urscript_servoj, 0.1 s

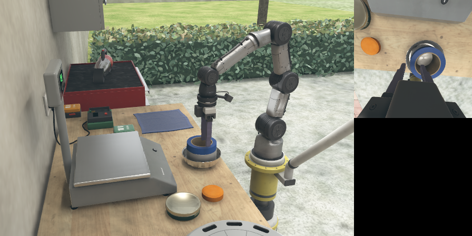R joints -9 -11 20 112 0 59 9, 280 47 117, 0 0 -100, 0 -100 0, 40. Camera 626 1058 659, -21 -89 -39, -97 23 0
servoj([-0.1652, -0.1955, 0.3426, 1.9589, -0.0008, 1.0369, 0.1652])
rq_move(128)

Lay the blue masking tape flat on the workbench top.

servoj([-0.1640, -0.1966, 0.3416, 1.9582, 0.0000, 1.0384, 0.1633])
